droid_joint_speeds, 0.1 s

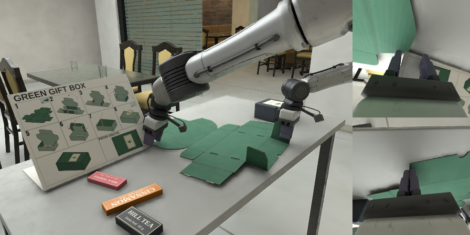R joints 55 31 -91 99 57 -71 46, 443 -95 37, 2 10 -99, -44 89 8, 2. L joints 60 30 -82 49 58 -59 61, 673 354 35, 25 17 -95, -56 83 0, 44. Torso joints 415. Base. Camera -226 707 458, 84 -43 -33, -46 -89 -3

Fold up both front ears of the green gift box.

[0.00, 0.00, 0.00, 0.00, 0.00, 0.00, 0.00, 0.97, -0.01, 0.00, 0.01, -0.04, 0.01, 0.03, -0.05, 0.54, -0.001, 0.000, 0.000, 0.00]
